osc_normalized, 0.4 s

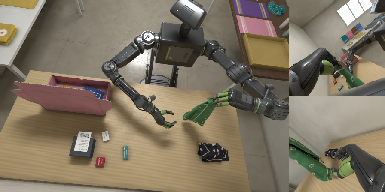R 528 -14 172, -18 93 -31, 98 19 -1, 38, tips 15 21 124, 21 73 125, 4 73 125, -13 74 121, -28 76 109. L 509 109 461, -17 -54 -83, 24 79 -56, 0, tips 11 -47 123, 22 -45 124, 3 -50 126, -12 -46 122, -28 -49 109. Base. Camera 835 -256 1082, -43 5 -90, -8 99 10

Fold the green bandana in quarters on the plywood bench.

[0.056, 0.087, -0.022, 0.072, 0.013, 0.072, 0.21, 0.000, 0.000, 0.000, 0.000, 0.000, 0.000, 0.000, 0.000, 0.000, 0.000, 0.000, 0.000, 0.000, 0.000, 0.000, 0.002, 0.002, 0.001, 0.000, 0.000, 0.000, 1.00, 0.000, 0.000, 0.000, 0.000, 0.000, 0.000, 0.000, 0.000, 0.000, 0.000, 0.000, 0.000, 0.000, 0.000, 0.000, 0.000, 0.000, 0.000]
